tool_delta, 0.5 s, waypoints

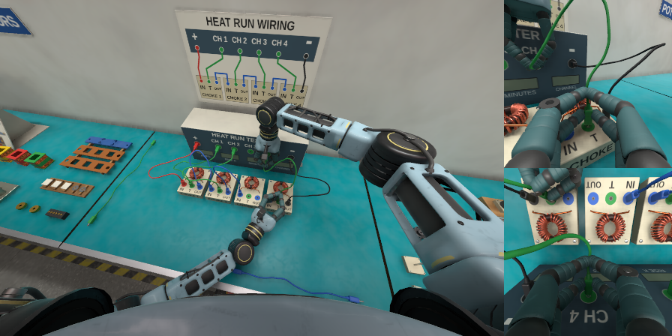R 55 506 417, 0 100 -1, -98 0 19, 0, tips 19 -3 129, 19 6 131, -19 11 131, -19 -10 131. L 98 556 285, 60 -2 80, 80 -3 -60, 0, tips 18 3 130, 19 -6 132, -19 -10 131, -19 11 131. Base. Head 0 53. Camera 629, 0 80 61, 100 0 0

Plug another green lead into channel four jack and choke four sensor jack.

R485500501500499500500t500534471i500454448m500450449r500550447 L484500501500500500500t501465469i500549444m500548448r500450447 B500500500 E500500
